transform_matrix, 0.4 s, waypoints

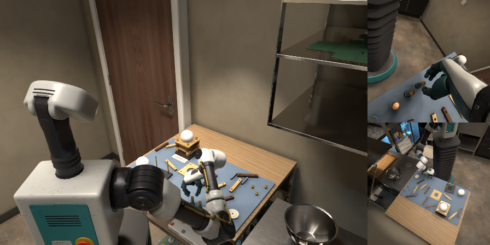R 398 -301 83, 0 0 -100, 17 99 0, 23, tips 15 27 124, 24 65 125, 6 65 125, -10 40 66, -21 39 59. Base. Camera -551 -327 983, 87 4 -48, 3 -100 -5
matrix: -0.985 0.170 -0.003 0.398 0.170 0.986 0.002 -0.301 0.004 0.001 -1.000 0.083; gripper: 0.023; thumb: 0.015 0.027 0.124; index: 0.024 0.065 0.125; middle: 0.006 0.065 0.125; ring: -0.010 0.040 0.066; little: -0.021 0.039 0.059
base: 0.000 0.000 0.000

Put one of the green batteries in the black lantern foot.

matrix: -0.986 0.166 -0.008 0.398 0.166 0.986 0.004 -0.301 0.008 0.002 -1.000 0.059; gripper: 0.012; thumb: 0.015 0.033 0.124; index: 0.024 0.059 0.125; middle: 0.006 0.060 0.125
